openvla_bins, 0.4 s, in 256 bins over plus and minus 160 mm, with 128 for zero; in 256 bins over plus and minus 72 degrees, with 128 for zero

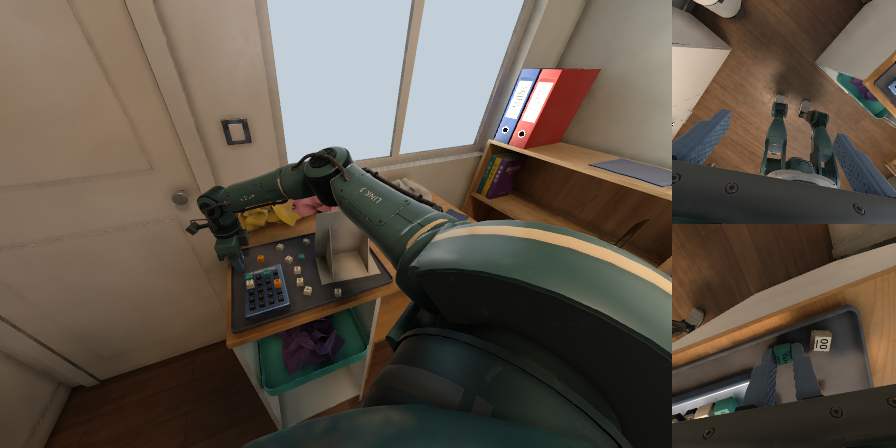R -277 117 645, 0 81 59, -22 -58 79, 18. L -375 119 113, 0 81 59, 67 -44 60, 110. Base. Head -48 36. Camera 497, 0 -81 -59

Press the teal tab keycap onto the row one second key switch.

130 113 116 128 128 128 34 128 128 128 128 128 128 255 128 128 128 128 128
